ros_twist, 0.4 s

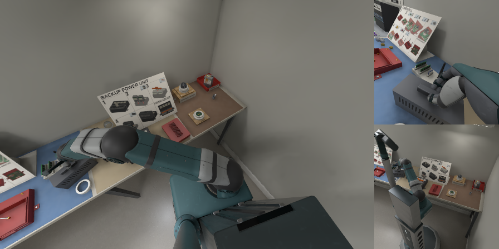R 344 707 905, -25 33 -91, 80 60 0, 11, tips 15 31 124, 21 58 125, 4 58 125. Base. Camera 8 155 1570, 53 -15 -84, -27 -96 0

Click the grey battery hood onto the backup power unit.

twist: {linear: {x: 0.001, y: 0.001, z: 0.183}, angular: {x: 0.00, y: 0.00, z: 0.00}}
gripper: {position: 0.000}
thumb: {thumb_x: 0.000, thumb_y: 0.000, thumb_z: 0.000}
index: {index_x: 0.000, index_y: 0.000, index_z: 0.000}
middle: {middle_x: 0.000, middle_y: 0.000, middle_z: 0.000}
cmd_vel: {linear: {x: 0.000, y: 0.000}, angular: {z: 0.000}}
